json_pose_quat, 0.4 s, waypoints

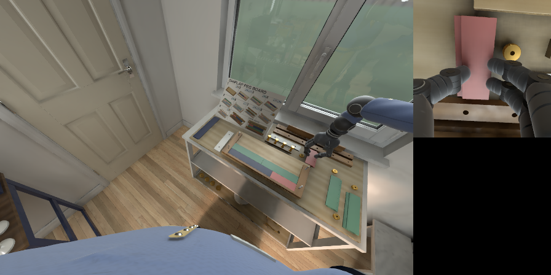R 745 -514 787, 1 0 -100, 40 92 1, 22, tips 0 -28 177, 15 17 179, -15 17 178. Base. Camera 132 9 1508, 63 15 -76, 23 -97 -1
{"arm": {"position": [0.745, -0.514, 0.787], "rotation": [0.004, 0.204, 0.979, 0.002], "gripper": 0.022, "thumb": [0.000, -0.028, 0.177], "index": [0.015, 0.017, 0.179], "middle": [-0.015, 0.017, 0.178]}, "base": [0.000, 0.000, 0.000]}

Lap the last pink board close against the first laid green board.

{"arm": {"position": [0.745, -0.513, 0.800], "rotation": [0.004, 0.204, 0.979, 0.001], "gripper": 0.007, "thumb": [0.000, -0.016, 0.173], "index": [0.015, 0.008, 0.175], "middle": [-0.015, 0.008, 0.175]}}
